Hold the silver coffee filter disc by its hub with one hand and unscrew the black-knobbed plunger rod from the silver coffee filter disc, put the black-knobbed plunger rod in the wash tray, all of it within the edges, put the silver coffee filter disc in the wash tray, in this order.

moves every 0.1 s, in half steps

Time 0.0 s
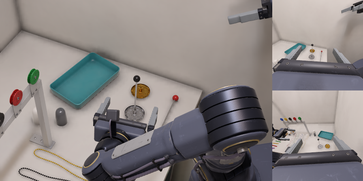C548 R568666479409541509513509599110e681627426 L508701422524522595597498476110e547631359

R501500498 L501498498
R503502500 L501502498
R503512500e500512500 L501512498e500512500
R502524501e500526500 L502524501e501526498
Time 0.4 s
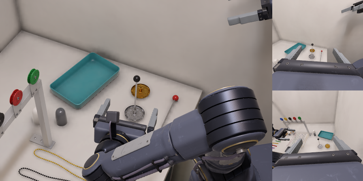C548 R568668479409541509514509599110e681628426 L507703422524522595597497476110e546632359

R500536500e500538500 L502534501e503538500
R501542498e500542500 L502542501e496540502
R501554498e499544502 L501554498e488542506
R503552500e499544502 L501554498e488544506
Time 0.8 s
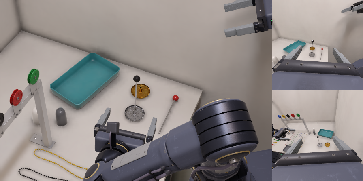C548 R568679479409541509513509599110e681636426 L508713422524522595597498476110e545640360

R502544501e500542500 L501544498e496542502
R503538500e500542500 L503538500e504542498
R501540498e500544500 L503540500e504544498
R501540498e500544500 L500542500e501544498
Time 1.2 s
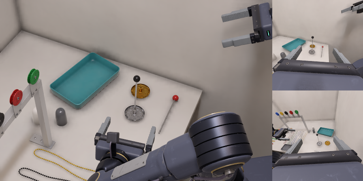C548 R568687479409541509513509599110e681645426 L508722422524522595597498476110e545649360

R501542498e500544500 L500542500e500544500
R503542500e500542500 L500542500e500542500
R503544500e500542500 L503542500e499542502
R500542500e500542500 L503542500e500542500
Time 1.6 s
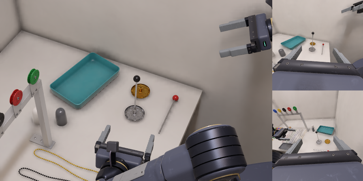C548 R568696479409541509514509599110e681654426 L508731422524522595597498476110e545658360

R500540500e500544500 L501540498e503544500
R501542498e500544500 L501542498e500544500
R503540500e501542498 L501540498e501542498
R503542500e500542500 L502540501e500542500
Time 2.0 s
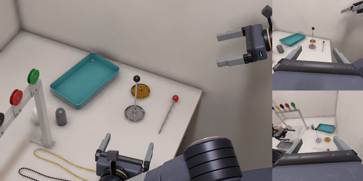C548 R568705479409541509514509599110e681664426 L508740422524522595597497476110e545667360

R501538498e500542500 L500538500e503540500
R501534498e501544498 L501534498e511544495
R500520500e501534498 L501520498e513534492
hold
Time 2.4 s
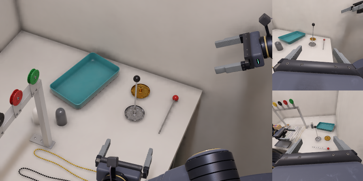C548 R568711479409541509514509599110e681672426 L508746422524522595597498476110e547676359

R503500500
hold
hold
hold
R493510500500500500460 L501496508499506522460
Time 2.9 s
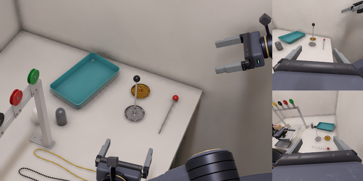C548 R568711479409541509514509599110e682672426 L508746422524522595597498476110e547676359

R482520497501500498460 L501492518501514546460
R472530497501502496460 L504486528501526573460
R466538495502502494500 L504482535501536590460
R459546495502502494460 L505478541501544597460
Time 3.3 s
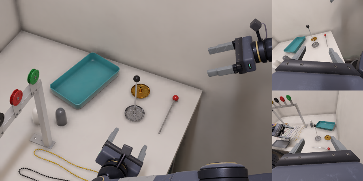C548 R562717478410543510515508599086e678672430 L508743428527534590582541460074e552678353

R452552495502502494460 L504476545501550597464
R446558495502502494462 L503474547501556597500
R449558495502502494500 L503474544501560590500
R450556493502502494500 L504474545502566586500
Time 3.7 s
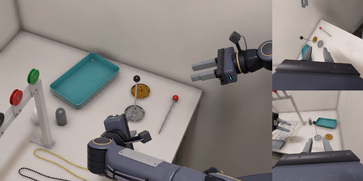C548 R551729477413547511516506599034e668672438 L508738437530554578517578440038e551681348

R449556495502504494500 L504476545501570583500
R449556495502504494500 L504476545504574580500
R449556495502502494500 L504474542503580574500
R450554493502502494500 L504472542502584568500
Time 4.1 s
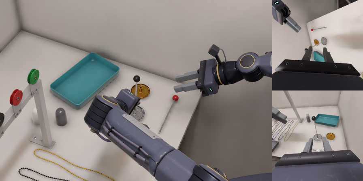C548 R540741476415551514518504598034e656675445 L509733447532572562441566453038e542680353

R449558495502502494500 L503472544504588565500
R451558496502502494500 L505472544503592560500
R454560499502502494500 L505472544503596557500
R460558500501502496500 L504472542502598548500
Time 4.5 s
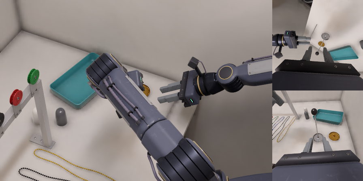C548 R529754476418555516520501598034e642679451 L509727456531585542405530509038e534677366

R463558500501502496500 L505472541502602541500
R469552505 L504474542503604537500
R476544502 L504480542502606531500
R485534504 L503492547501608526500
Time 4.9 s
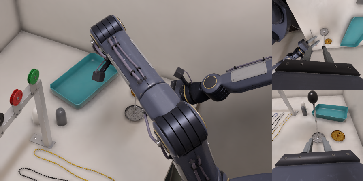C548 R522765476420557516521501598034e633686458 L509722465529594519433506574038e532673388

R489524502501500498500 L503504550500608520500
R493512500 L505518548502608514500
L504526545504606508500
R503498500 L501526536503586502500
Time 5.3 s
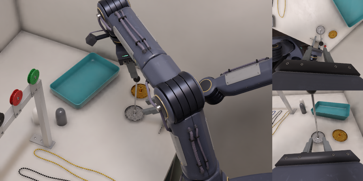C548 R520769477420558517521500598034e630689460 L509725476526597498504501600038e533675409

L501520526503564500500
L503510512501534498500
hold
hold
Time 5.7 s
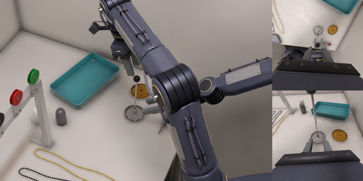C548 R520769477420558517521500598034e630688460 L509728480525596491534500594038e532677416

hold
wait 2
R504498498 L504498498
L504496498
hold
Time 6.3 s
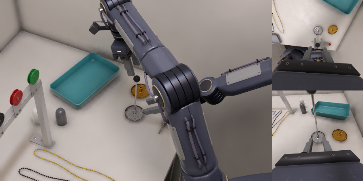C548 R521769477420558517521500598034e631688460 L509728480525597491533500594038e532677416

hold
R501498498
R498500499 L504502498
R486510502 L508516496
R471520506 L511530495
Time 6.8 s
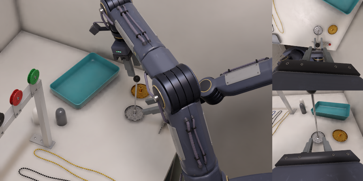C548 R519770477420558517521500598034e629689460 L510729479525597491533500594038e532677415

R460528508 L511538495
R460530508 L511538495
R468526506 L509532494
R478516503 L508520496
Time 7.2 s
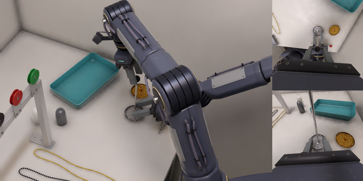C548 R511776479420558516520500598034e621695462 L512738479525596491533500594038e532676414

R490504500 L505508496
hold
hold
R503498500
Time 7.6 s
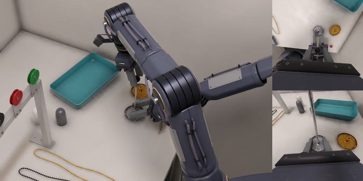C548 R509777479420558517521500598034e619696462 L512739479525597491533500594038e532676413

R503498500502500501466 L503498500502500501462
hold
L504498498500500500500
R501498498
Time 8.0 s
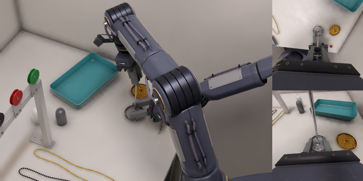C548 R510777479420557517521500598028e620697463 L512739479525597491533500594021e532676413

L501500498
hold
hold
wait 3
L501498498500498500500
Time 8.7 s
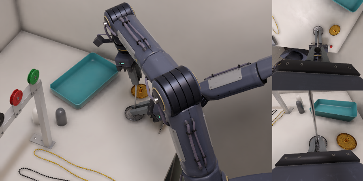C548 R509777479420557517521500598010e620697462 L512739479525597491533500594020e532676413

R501500498 L501498498500484500500
R501502498 L503500500500466500500
L503500500499434502500
L503498500499408502500
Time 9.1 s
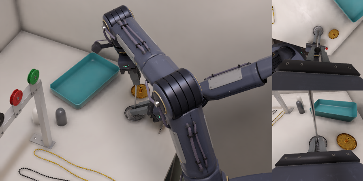C548 R509777479420557517520500598010e620697463 L512739479526597500500500600020e533675411

L503498500500392500500
L502498501500392500500
L502498501500394500500
L500498500498394499500
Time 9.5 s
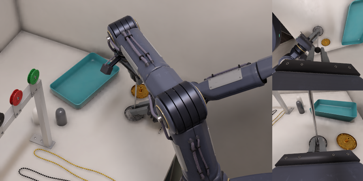C548 R509777479420557517520500598010e620697463 L512739479518597519429499571020e534673399

L501498498498392499500
L501498498498392499500
L501498498500392500500
L501498498501390498500
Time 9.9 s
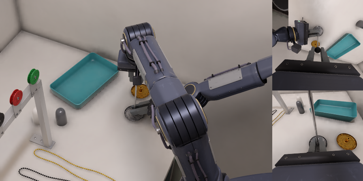C548 R509777479420557517521499598010e620697463 L511739479499597526400499501020e533673390

L501498498501392498500
L502498497500392497500
L502498497500390497500
L502498497501390498500e520494534
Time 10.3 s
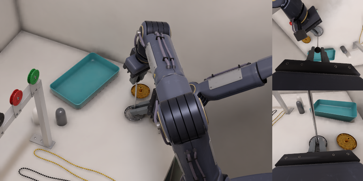C548 R509777479419557517521500598010e620697463 L511739479481597517429499430020e534672391

R503502500498500499500 L502498497503392500500
L502498497503392500500
L501500498501392498500
L502500497501392498500
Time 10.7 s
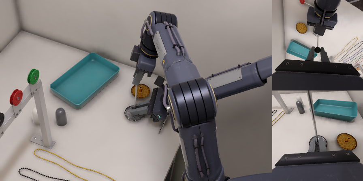C548 R509777479420557517520500598010e620697463 L511739479474597499500499400020e540671401

L504498498502392501500
L504500498502392501500
L504500498502394501500e532510561
L502500497502394501500
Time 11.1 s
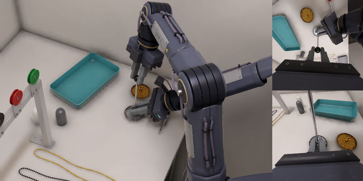C548 R509777479420557517521500598010e620697463 L511739478482597481571500429020e546673414

L502498497502394501500
L502498497502392501500
L504496498502394501500
L503496500500398503500
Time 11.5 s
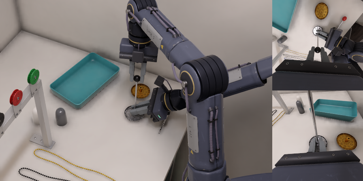C548 R509777479420557517521500598010e620697462 L512739478500597474600499499020e549676423

L503496500499420502500
L503494500499448502500
L503494500500476503500
L501494498502492501500
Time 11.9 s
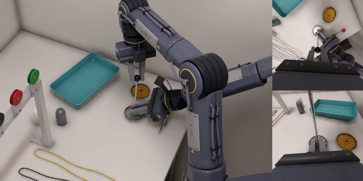C548 R509777479420557517520500598010e620697463 L512738478508597475595500531020e549677426

hold
L501496498500500500500
L503498500
hold
